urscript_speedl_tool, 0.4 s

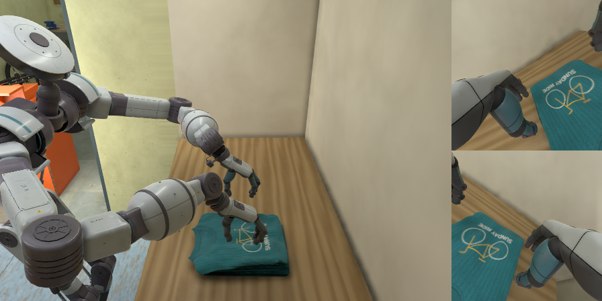R 46 817 881, 1 100 1, 100 -1 0, 69, tips 21 13 153, 30 103 155, 6 103 154. L 48 820 1139, -1 100 1, -100 -1 0, 69, tips 21 -13 153, 30 -103 155, 6 -103 155. Base. Camera 994, -1 48 88, 100 1 0

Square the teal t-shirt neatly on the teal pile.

speedl(in_tool([-0.048, -0.053, -0.028, 0.00, 0.00, 0.00]), a=5) # right
rq_move(86) # right
set_thumb([0.000, -0.009, 0.000]) # right
set_index([0.000, 0.007, 0.000]) # right
set_middle([0.000, 0.009, 0.000]) # right
speedl(in_tool([-0.057, 0.050, -0.027, 0.00, 0.00, 0.00]), a=5) # left
rq_move(86) # left
set_thumb([-0.001, 0.010, 0.000]) # left
set_index([0.000, -0.005, 0.000]) # left
set_middle([0.000, -0.005, 0.000]) # left
set_base([0.000, 0.000, 0.000])
